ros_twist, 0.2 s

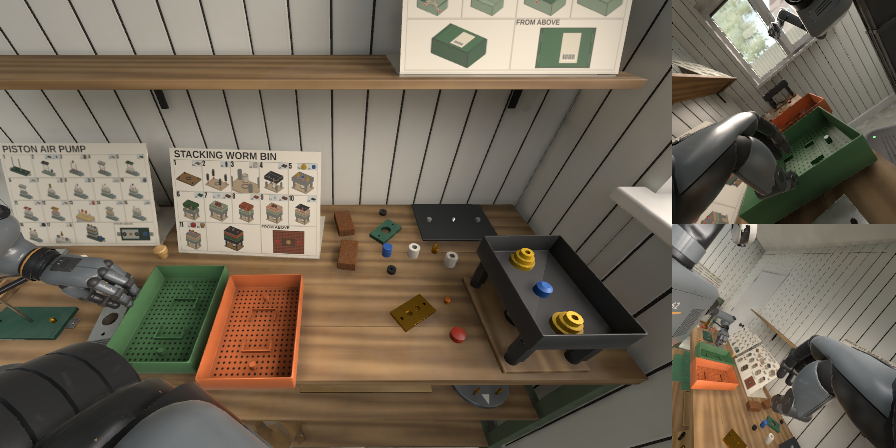R 360 -205 440, 11 57 -82, 14 80 58, 24, tips 16 26 124, 25 67 124, 6 67 125, -13 40 66. L 175 604 100, 18 -34 -92, -47 79 -39, 27, tips 17 -25 124, 26 -69 124, 6 -69 124, -13 -40 67. Base. Head 30 42. Camera 123 42 615, 64 37 -67, 50 -87 0

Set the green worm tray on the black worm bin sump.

right_twist: {linear: {x: 0.000, y: 0.000, z: 0.000}, angular: {x: 0.00, y: 0.00, z: 0.00}}
right_gripper: {position: 0.024}
right_thumb: {thumb_x: 0.000, thumb_y: 0.000, thumb_z: 0.000}
right_index: {index_x: 0.000, index_y: 0.000, index_z: 0.000}
right_middle: {middle_x: 0.000, middle_y: 0.000, middle_z: 0.000}
right_ring: {ring_x: 0.000, ring_y: 0.000, ring_z: 0.000}
left_twist: {linear: {x: 0.009, y: 0.016, z: -0.099}, angular: {x: 0.04, y: 0.02, z: -0.04}}
left_gripper: {position: 0.020}
left_thumb: {thumb_x: 0.000, thumb_y: -0.029, thumb_z: -0.001}
left_index: {index_x: 0.002, index_y: 0.017, index_z: 0.000}
left_middle: {middle_x: 0.000, middle_y: 0.018, middle_z: 0.000}
left_ring: {ring_x: 0.000, ring_y: 0.000, ring_z: 0.000}
cmd_vel: {linear: {x: 0.000, y: 0.000}, angular: {z: 0.00}}
head: {pan: 0.00, tilt: 0.00}
